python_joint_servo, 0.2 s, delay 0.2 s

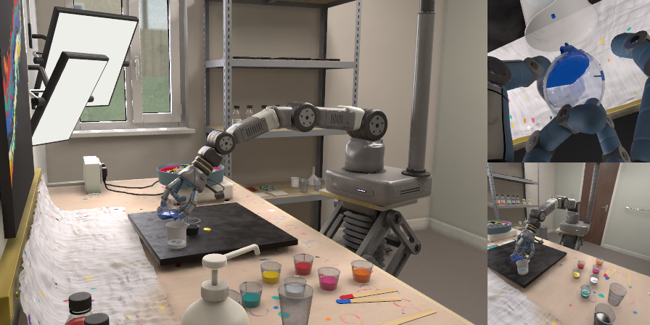R joints 7 76 35 0 28 -19, 708 -84 145, 66 -8 -75, 74 23 63, 43, tips 0 -28 123, 50 0 123, 0 29 125, 17 0 79. Torso joints 236. Camera 1274 1050 487, -57 -80 -17, -81 58 0
arm.servo_j([0.123, 1.324, 0.604, 0.008, 0.486, -0.331])
arm.gripper.move(0.043)
arm.move_thumb(0.000, -0.028, 0.123)
arm.move_index(0.050, 0.000, 0.123)
arm.move_middle(0.000, 0.029, 0.125)
arm.move_ring(0.017, 0.000, 0.079)
torso.move(0.236)

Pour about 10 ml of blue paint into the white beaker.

arm.gripper.move(0.029)
arm.move_thumb(0.000, -0.023, 0.121)
arm.move_middle(0.000, 0.024, 0.124)
arm.move_ring(0.017, 0.000, 0.080)
